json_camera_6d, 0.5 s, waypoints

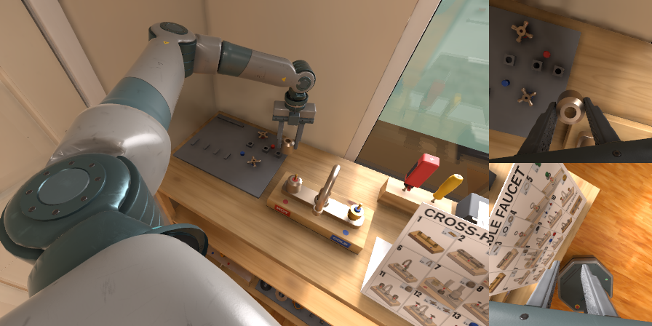R 488 270 295, 1 66 75, -21 73 -65, 40. L 156 -68 826, 1 66 75, 99 10 -9, 49. Base. Head 47 48. Camera 708, 0 -67 -75
{"right": {"position": [0.488, 0.270, 0.295], "rotation": [0.978, 0.153, -0.143, -0.210, 0.733, -0.647], "gripper": 0.040}, "left": {"position": [0.156, -0.068, 0.826], "rotation": [0.134, -0.742, 0.657, 0.991, 0.097, -0.094], "gripper": 0.049}, "base": [0.000, 0.000, 0.000], "head": [0.825, 0.840]}

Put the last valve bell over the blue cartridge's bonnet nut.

{"right": {"position": [0.488, 0.270, 0.294], "rotation": [0.978, 0.154, -0.142, -0.209, 0.734, -0.646], "gripper": 0.040}, "left": {"position": [0.301, 0.021, 0.691], "rotation": [0.136, -0.737, 0.662, 0.991, 0.097, -0.095], "gripper": 0.040}, "base": [0.000, 0.000, 0.000], "head": [0.825, 0.840]}
